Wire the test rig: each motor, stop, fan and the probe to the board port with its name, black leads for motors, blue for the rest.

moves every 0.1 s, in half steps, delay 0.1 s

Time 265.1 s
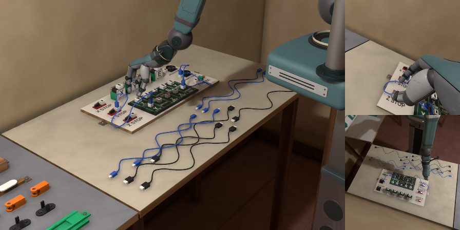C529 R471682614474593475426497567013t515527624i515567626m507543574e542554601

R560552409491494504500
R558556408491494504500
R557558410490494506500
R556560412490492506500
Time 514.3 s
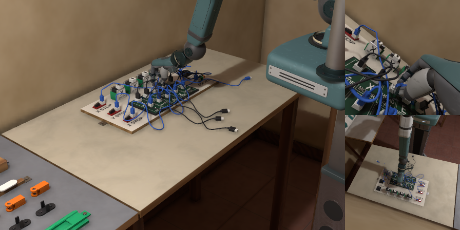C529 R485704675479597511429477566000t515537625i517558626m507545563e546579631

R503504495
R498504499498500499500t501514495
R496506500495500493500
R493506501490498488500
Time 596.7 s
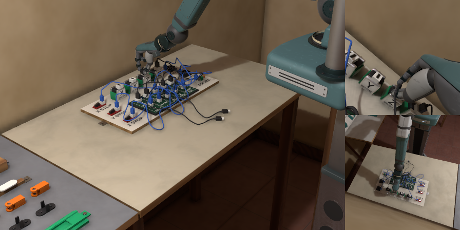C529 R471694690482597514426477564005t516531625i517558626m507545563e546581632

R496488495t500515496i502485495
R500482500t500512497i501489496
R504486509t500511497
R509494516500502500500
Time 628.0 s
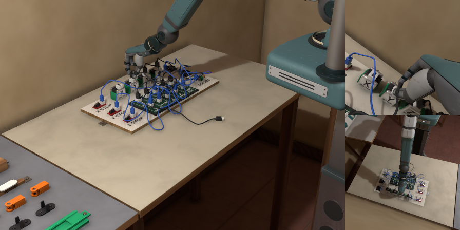C529 R462694679481598503427484566004t515534624i515561625m507545563e543580627

R503504511491500486500
R504504509498492483500
R502504508500488482500
R502506505498498492500
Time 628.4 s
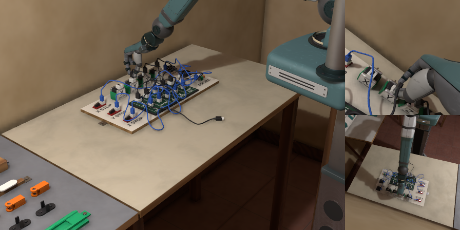C529 R463694680491600499424494565004t516534624i516561625m507545563e543582628

R503506504492510502500
R501508503496506503500
R497508501502494496500
R497508501502494496500
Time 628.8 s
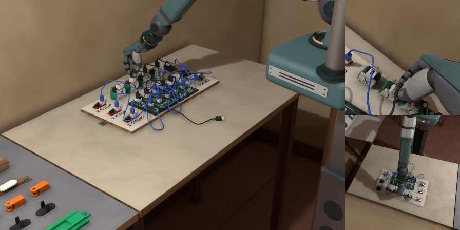C529 R462694680493600497425497566004t516534624i516560625m507545563e542583628

R499508502498502499500
R503508504
R504508505500500500500
hold
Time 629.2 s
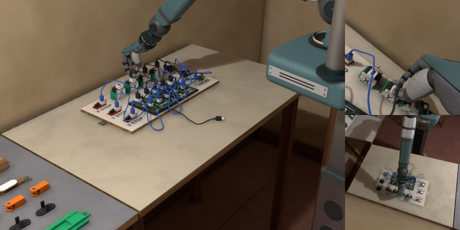C529 R462694680494600497424498565004t516534624i516560625m507545563e542583628

hold
hold
R500508504505492496500t501524491i504477491m500499501
R500510504508486493500t504537481i507465481
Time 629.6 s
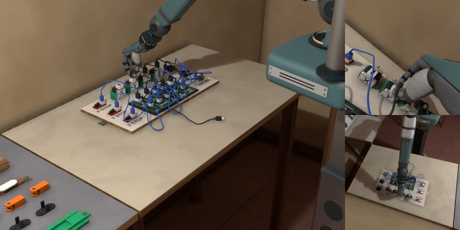C529 R462694680494600497424497565004t516534624i516560625m507545563e542583628

R501512503508486493500t504541478i508462478m500500501
R501514503506490494500t504541478i507462477
R503516504498502499500m500501499
R504518505494510503500
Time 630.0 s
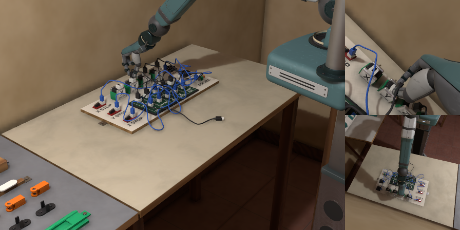C529 R462694680498600502418497558002t517534624i516559625m507545564e542584628

R503518504497502501500
R502518501505492496500
R502520501
R504522502498502499500
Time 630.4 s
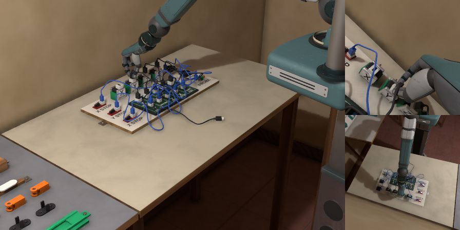C529 R462695680498600501419497559003t517535624i516559625m507545563e542585628

hold
hold
hold
R504514505493512505500t503537481i507465480m500499501
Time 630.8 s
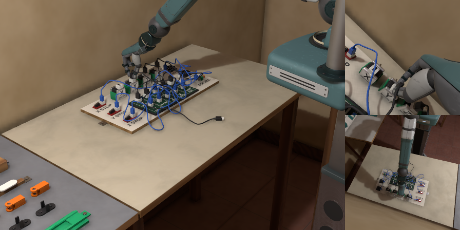C529 R462695680497600501420497559003t517535624i516559625m507545563e542585628

R504508505488522510500t501521492i504480492m500498504
R504504505490518506500t499500499i500500499m499500506
R503498504t498492500i498507500m499500506
R503488506t498491500i496508500m500500506
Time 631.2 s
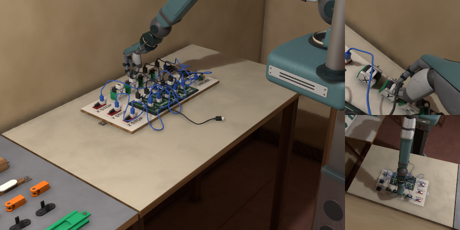C529 R463695681493600496426498567003t517534624i519560625m507544566e542584628

R508478511500502500500t498492500i497507500m500500504
R511472513t499494500i499503500
R513468514500504500500t500499500m500500502
R516454504499504502500t500501500i500499500
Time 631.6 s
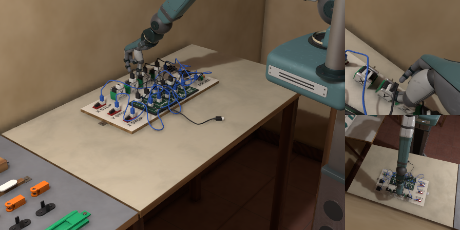C529 R464692682493600495427498568016t515525624i515568625m506544572e543581629

R524440493498506504500
R549444472494514508500m500500502
R574460455490520510500
R590480446488524514500
